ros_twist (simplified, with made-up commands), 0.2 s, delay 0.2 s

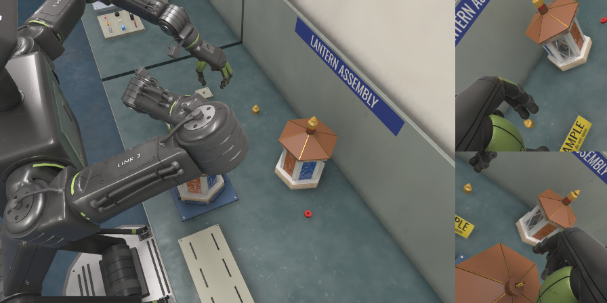R 372 3 1019, 2 3 -100, 100 -6 1, 70, tips 15 -12 123, 16 101 125, 6 44 75, -10 41 66, -22 39 59. L 503 179 1009, 0 0 -100, -87 50 0, 44, tips 15 -17 125, 23 -75 125, 6 -76 125, -10 -40 66, -21 -39 59. Base. Camera 218 -588 1731, 24 56 -80, 92 -40 0

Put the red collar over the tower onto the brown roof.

right_twist: {linear: {x: 0.011, y: -0.022, z: 0.003}, angular: {x: 0.00, y: 0.00, z: 0.00}}
right_gripper: {position: 0.069}
right_thumb: {thumb_x: -0.001, thumb_y: 0.024, thumb_z: 0.001}
right_index: {index_x: 0.001, index_y: -0.018, index_z: 0.003}
right_middle: {middle_x: 0.000, middle_y: 0.000, middle_z: 0.000}
right_ring: {ring_x: 0.000, ring_y: 0.000, ring_z: 0.000}
right_little: {little_x: 0.000, little_y: 0.000, little_z: 0.000}
left_twist: {linear: {x: 0.000, y: 0.000, z: 0.000}, angular: {x: 0.00, y: 0.00, z: 0.00}}
left_gripper: {position: 0.044}
left_thumb: {thumb_x: 0.000, thumb_y: 0.000, thumb_z: 0.000}
left_index: {index_x: 0.000, index_y: 0.000, index_z: 0.000}
left_middle: {middle_x: 0.000, middle_y: 0.000, middle_z: 0.000}
left_ring: {ring_x: 0.000, ring_y: 0.000, ring_z: 0.000}
left_little: {little_x: 0.000, little_y: 0.000, little_z: 0.000}
cmd_vel: {linear: {x: 0.000, y: 0.000}, angular: {z: 0.00}}
